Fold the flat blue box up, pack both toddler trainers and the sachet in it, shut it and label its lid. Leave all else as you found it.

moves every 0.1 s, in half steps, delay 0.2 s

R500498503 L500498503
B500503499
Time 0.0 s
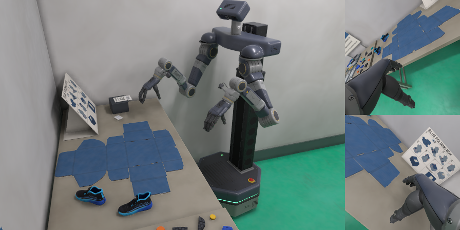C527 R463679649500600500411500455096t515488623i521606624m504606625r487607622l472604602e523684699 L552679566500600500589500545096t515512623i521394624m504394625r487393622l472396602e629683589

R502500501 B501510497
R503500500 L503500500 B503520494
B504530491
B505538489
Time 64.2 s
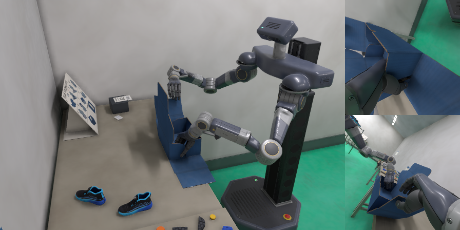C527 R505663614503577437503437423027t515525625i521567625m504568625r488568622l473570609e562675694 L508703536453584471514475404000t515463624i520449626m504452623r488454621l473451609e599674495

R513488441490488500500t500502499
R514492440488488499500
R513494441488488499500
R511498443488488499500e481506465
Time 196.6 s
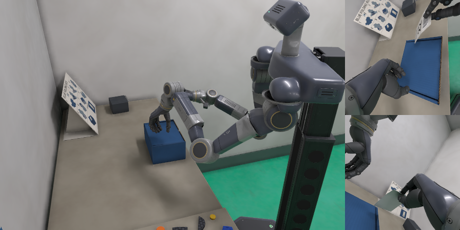C527 R491655583415552496449415490000t515542623i517552625m506545562r490543556l478542551e610683561 L487669538516598490582481446031t515476625i521431625m504430625r488430622l473427609e529652468

R491530424498492499500e502494448
R498542453
R509540485
R516536499
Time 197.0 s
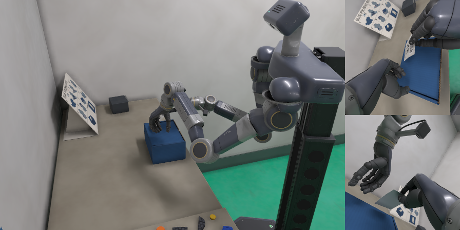C527 R488659565415553491449415487000t515542623i517552625m506545562r490543556l478542551e610682551 L487669538516598490582481446031t515476625i521431625m504430625r488430622l473427609e529652468

R519536505
R516538505
R513538503
R512538501
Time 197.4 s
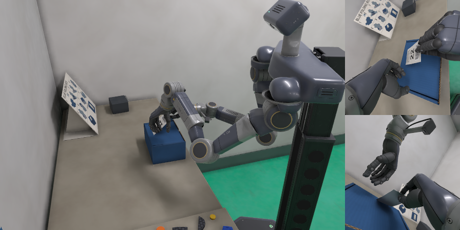C527 R491667565415552491449415487000t515542623i517552625m506545562r490543556l478542551e612680539 L487669538516598490582481446031t515476625i521431625m504430625r488430622l473427609e529652468

R510538503
R509530502
R509516502
R509506502
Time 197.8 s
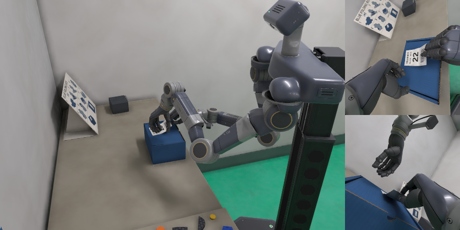C527 R493676566415552491449415487000t515542623i517552625m506545562r490543556l478542551e612678535 L487669538516598490582481446031t515476625i521431625m504430625r488430622l473427609e529652468

hold
hold
hold
hold
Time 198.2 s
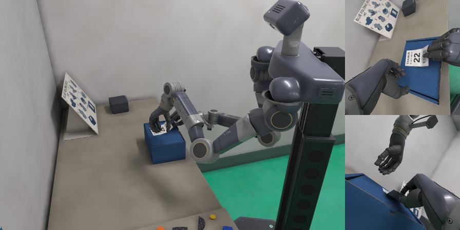C527 R494677566415553491449415487000t515542623i517552625m506545562r490543556l478542551e612677533 L487669538516598490582481446031t515476625i521431625m504430625r488430622l473427609e529652468

hold
R502500501 L503498500
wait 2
L501500506
R502498497502504501500 L490504533
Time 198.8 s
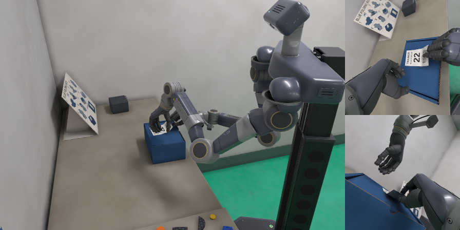C527 R494678566415553491449415487000t515542623i517552625m506545562r490543556l478542551e612678534 L487668538516598490582481446031t515476625i521431625m504430625r488430622l473427609e529652468

R504498495502508501500e498490476 L478510561
R504498495500508500500e498488473 L475512574
R502498497500508500500e500490480 L475516572500500500500
R504498498500506500500 L483534555
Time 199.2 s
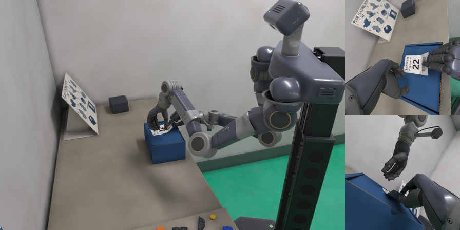C527 R494677565415552494448415489000t515542623i517552625m506545562r490543556l478542551e612676531 L483670548516598490582481446031t515476625i521431625m504430625r488430622l473427609e528649473

L490552535
R501500498 L496550515
L500536500
L501520496i500499500
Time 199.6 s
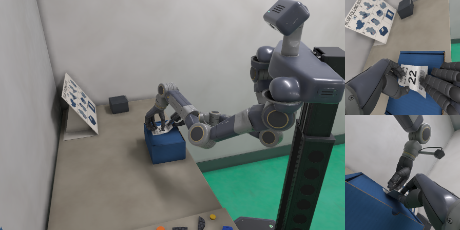C527 R494677565415553497448415490000t515542623i517552625m506545562r490543556l478542551e613675528 L480679558516598489582480446031t515476625i521431625m504430625r488430622l473427609e528645483

Li500497501
Li500496501
Li500495502m500497502
L505516494i500494502m500496502
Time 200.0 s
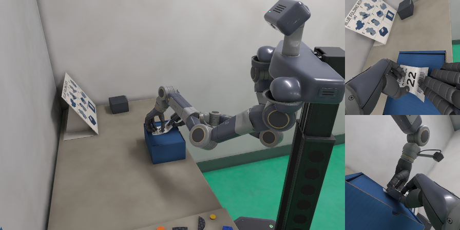C527 R494677565415553497448415490000t516542623i517552625m506545562r490543556l478542551e613675528 L479680559515598491582483445028t515476625i521434624m504433624r488430622l473427609e529646483

Li500493502m500495502
Li500492502m500495502
Rt505510496 Lm500494502
R497500500 Li500491502
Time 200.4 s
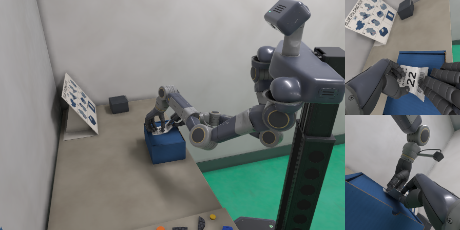C527 R494677565415553497448415490000t516542623i517552625m506545562r490543556l478542551e613675528 L479680559515599491582483445028t515476625i521434625m504432624r488430622l473427609e529646483

Lm500494502
Li500490502
Lm500494503
R500498500t503505498i501493497 Li500490502
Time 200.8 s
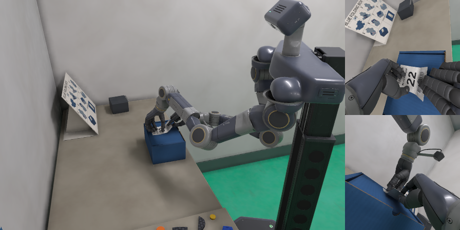C527 R494677565415553497448415490000t516541623i517551625m506545562r490543556l478542551e612675528 L479680559515599491582483445029t515476625i521433625m504431625r488430622l473427609e529646482

Rt500501500i500500501 Li500489502m500493503
Rt500499500i500502500 Lm500493502
Rt500497500i499503500 Li500488501
Rt501496500i500503500
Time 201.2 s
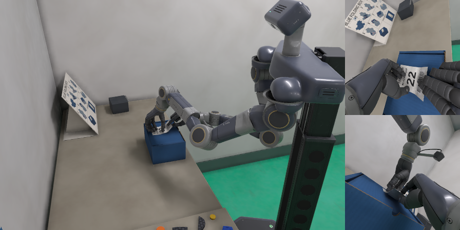C527 R494677565415553497448415490000t515541623i517552626m506545562r490543556l478542551e613675528 L480680559515599491582483445029t515476625i521433625m504431625r488430622l473427609e529646482

Rt500492501i499508500m500500502r500499502l500499501 Li500488501m501493502
Rt500490501i499508500m500499507r501496504l501497503 Li500487502
Rt500490501m500499505r500499505l500499504 Lm501492503
Rt500492500m500499507r500499503l501499503 Lm500492503
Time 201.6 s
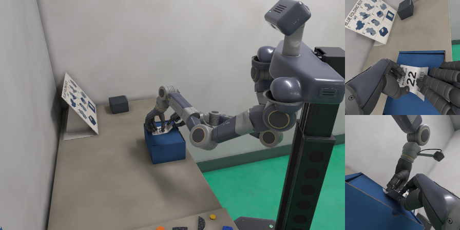C527 R494677565415553497448415490001t515535624i516557625m506545563r490543557l478541551e613675528 L480680559515599491582483445030t515476625i521432625m504431625r488430622l473427609e529646482

Rt500494500m500500505r500500506l500501504 Li500487502
R499498502t500497500m500500505l501499504 Li500486502
Rt500499500m500500502r500499505l501499504
R502496501t500501500m500500502r500500502 Li500486501
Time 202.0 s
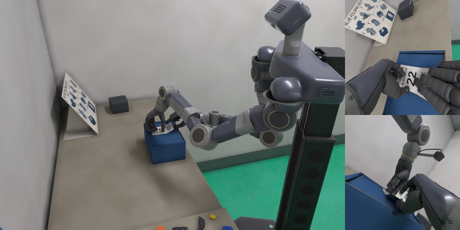C527 R494677565415552497448415490012t515526624i515562625m506543572r490541563l478540556e613675528 L480680559515599491582483445030t515476625i521432625m504430625r488430622l473427609e529646482

R503494502500500497500t500502500
R506494502501500496500t500504500 Li500485501
R510494503502500494500
R516494505503500490500t499505500 Lm500491503
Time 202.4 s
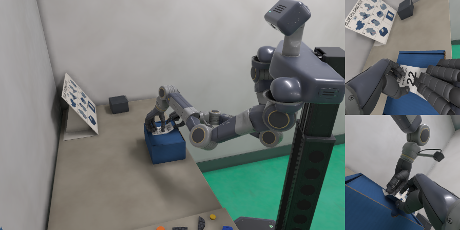C527 R494676565416554497447416490013t516525625i515562625m507543574r490540566l479539559e613675529 L480680559515598491582483445030t515476625i521431625m504431625r488430622l473427609e529646482

R525492507504500485500t499506499 Li501485502
R538490509505500481500
R546490513507500475500t498505498 Lm499491503
R550490514508500471500
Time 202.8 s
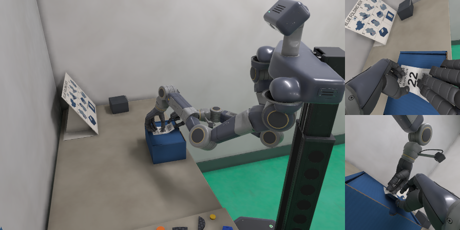C527 R497677566421561498440421488010t516528625i515562625m507543574r490540566l479539559e614675528 L480680559515599491582483445030t515476625i521430625m505431625r488430622l473427609e529646482

R552490515507502468500 Li500486501
R535500510506502472500t500500501e492500494 Lm499492502
R514502505e491502498 Li500488501
Re497500500 Li500489501m499494502
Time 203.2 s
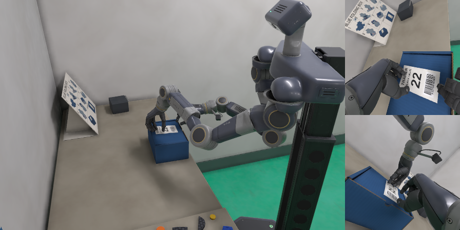C527 R508675569435576502425436485006t514532624i515562625m507543574r490540566l479539559e615673526 L480679559514599491582483445033t515476625i521428626m504428626r488430622l473427609e529646483

Rt501500500 Li500489501
hold
Li500490501m499494502
hold
R496502499
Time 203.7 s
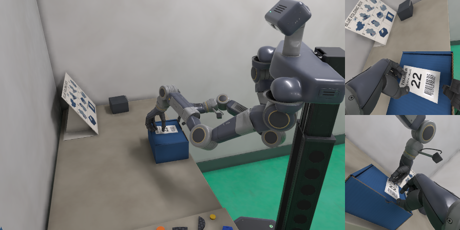C527 R509676569438578503422439484006t515532625i515562625m507543574r490540566l479539559e614673525 L480680559514599491582483445033t515476625i521428625m504429626r488430622l473427609e529647483

Li500491501m499494502
Lm499495502
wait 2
R505510504497484498500 Li500491502
R510520510495468496500 Li500492502
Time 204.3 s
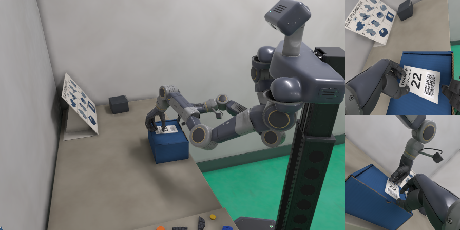C527 R509676569438578503422439484006t515532625i515562625m507543574r490540566l479539559e614674525 L480680559514599491582483445032t515476625i521429625m504430625r488430622l473427609e529647483

R512524514496464495500
R513524513495464494500
R514522511494464495500
R513522513494464495500 Li499491501
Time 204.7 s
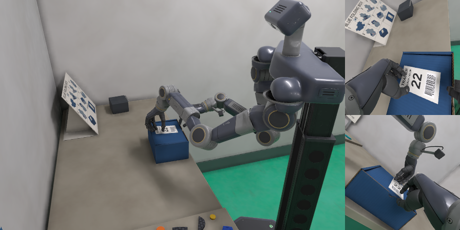C527 R511680571441580487426441469006t515532625i515562625m507543574r490540566l479539559e612679537 L480680559514599492582483445031t515476625i521430626m503430626r488430622l473427609e529647483

R511522511494464495500 Lm500495502
R510524510494466495500
R498524506495470496500
R486522502498474496500 L500520490
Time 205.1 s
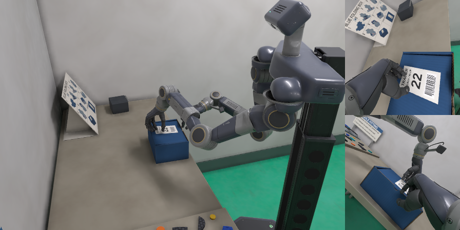C527 R514685573450581468435441452006t515532625i515562625m507543574r490540566l479539559e609683555 L480680560514599492582483445031t515476625i521430626m503430626r488430622l473427609e529647483

R488514499500486497500 L509514492495500496500
R494504498 L518510496495502496500m501496501
R498500496500500500500 L527510498i500494501
Ri499503501 L533510503i501496500
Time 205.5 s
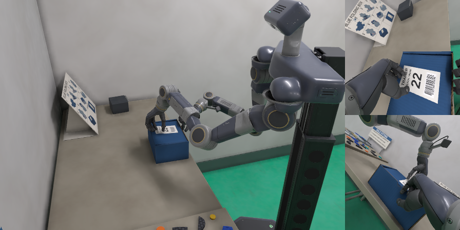C527 R513689573458581460441441444005t515532625i516560625m507543574r490540566l479539559e607683569 L480679559514599491581483445034t515476625i520427626m503428626r488430622l473427609e529647482

Ri499504501 L536512505i501500500m500501500
R500500500i499505501 L536512505i501502499m500503499
Ri499505501 L536510503i501502500m500504499
Ri499505501 L533510503i502503500
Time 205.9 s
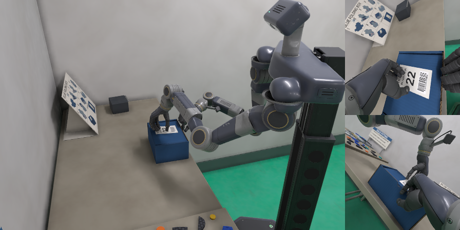C527 R513689573458581459442441444005t515532624i516559625m507543574r490540566l479539559e607683569 L486679560514598490581483444036t515476625i520424626m504427626r488430622l473427609e530648482

Ri499506502 L533510503i501503500
L533508503i501503500
L533508503i501503500e503504500
Ri499506501 L533508503
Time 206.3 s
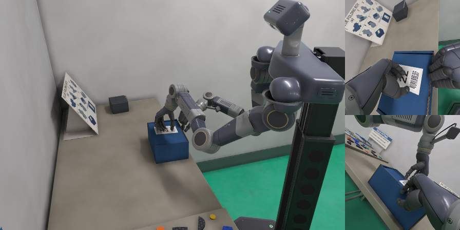C527 R513689573458581459442441444005t515532624i516560625m507544574r490540566l479539559e607683569 L492680562515598490581482444032t515476625i521428625m504430625r488430622l473427609e532651483

Ri499507501 L533506503
L533506503
Ri498507501 L532506505m499499500
L530504503
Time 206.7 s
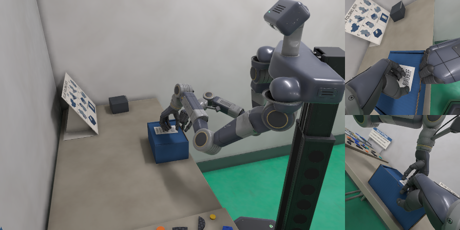C527 R513689573458581459442441444005t515532624i516560625m507544574r490540566l479539559e607683569 L498680563515598490581482444031t515476625i522431625m504430625r488430622l473427609e533652483

Ri498508501 L520504500i500499500
L510504497
hold
Li499499500
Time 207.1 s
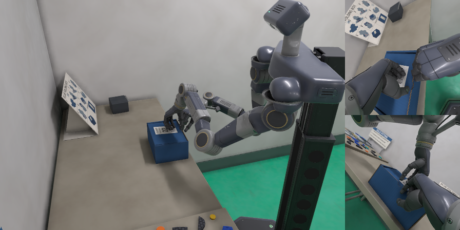C527 R513689573458581459441441444006t515532624i515562625m507544574r490540566l479539559e607683569 L503681565515598490581482444031t515476625i522431625m503430625r488430622l473427609e534653483

R503496502t500496500i498510501 L504502495t500504499i499495500m500496500r500496500l500497500
R518488529t500487500i499520500 L504488495t500512500i499485500m501486500r500488500l501491500
R531480562t500480500i499530498 L504468495t500520500i500474499m501476500r500482500l501484500
R517476579t500480500i501519498e497488566 L504438495i500481500m501482500r500485500l500486499
R494472586i501506500e492480592 L508418486i500492500m500492500r500490500l500492499
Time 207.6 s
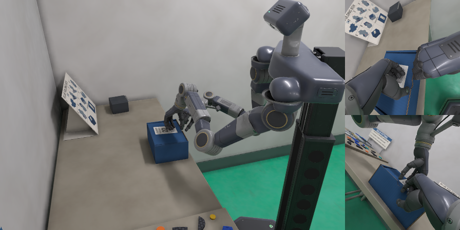C527 R514688576458581460441441444015t515528625i514571626m507544574r490540566l479539559e607683570 L503680564516598489581481444040t515480624i521425625m504425625r488425622l473424610e534653484

R481472586i501496501e484472596 L518432458l500496499
R478470584 L526458427i500503500
R476468583 L532478411
R477470581 L535486406
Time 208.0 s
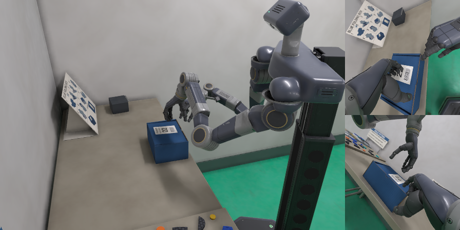C527 R514682595458581459441441444042t515509625i515588625m507544574r490540566l479539559e605679587 L505666560515598489581481444073t515496625i521408625m504409625r488410622l473411609e531649484

R478470584 L537488407e507530445
R480472581 L536490409e509526446
R489482547 L536490409e510522445
R497494513 L533490415e497502432
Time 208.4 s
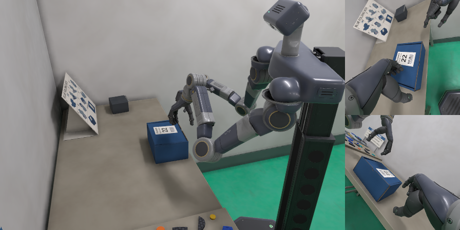C527 R509676614458581459441441444042t515508625i515586626m507544574r490540566l479539559e599670605 L512661541515598490581482444073t515497625i521410625m504409625r488409622l473409609e532656472

L523494444e489492449
Le493494479
L502500497
hold
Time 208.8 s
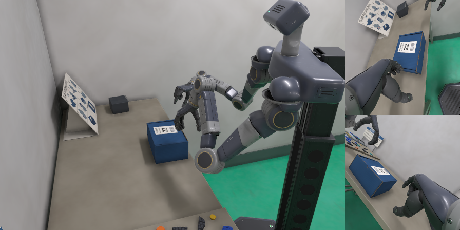C527 R507674621458581459442441444042t515508625i515586626m507544574r490540566l479539559e597666609 L518659524515598490581482444072t515497625i521410625m504409625r488409622l473409609e533658459

hold
hold
R504496495
R506496495 L501500496
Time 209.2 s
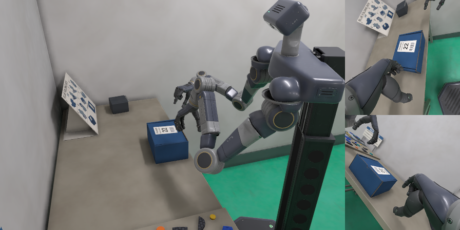C527 R507674621458581459441441444042t515508625i515586626m507544574r490540566l479539559e597666609 L518660524516598489581481444072t515497625i521410625m504409625r488409622l473409609e532658459

L501500496
R502498497
hold
hold
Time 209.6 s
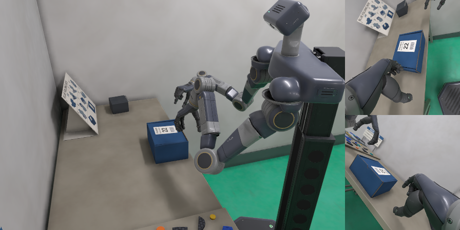C527 R508674620458581460441441444042t515508625i515586626m507544574r490540566l479539559e597666609 L518660524516598489581481444072t515497625i521410625m504409625r488409622l473409609e532658458

hold
hold
hold
hold
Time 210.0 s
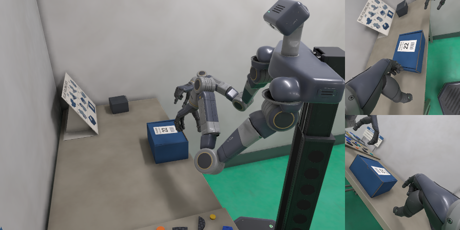C527 R508674620458581460441441444042t515508625i515586626m507544574r490540566l479539559e597666609 L518660524516598489581481444072t515497625i521410625m504409625r488409622l473409609e532658458

hold
hold
hold
hold
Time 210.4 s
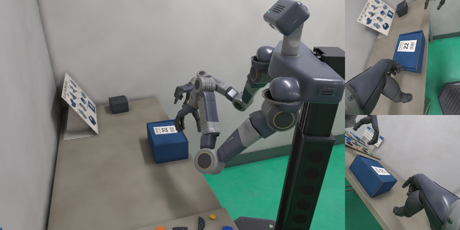C527 R508674620458581460441441444042t515508625i515586626m507544574r490540566l479539559e597666609 L518660524516598489581481444072t515497625i521410625m504409625r488409622l473409609e532658458

done
